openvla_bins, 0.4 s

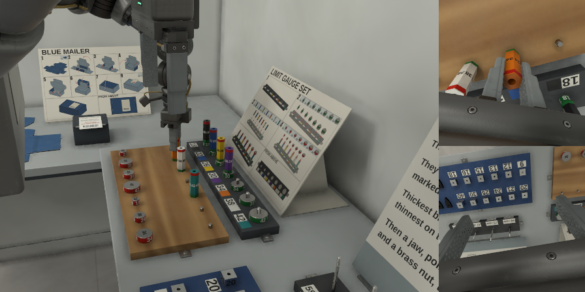R -74 -73 529, -3 91 41, -40 -39 83, 110. L -128 -3 1186, -3 91 41, 21 -40 89, 20. Base. Camera 540, 3 -91 -41

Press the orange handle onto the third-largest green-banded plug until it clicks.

128 128 128 128 128 128 255 134 108 113 128 139 133 0 128 128 128
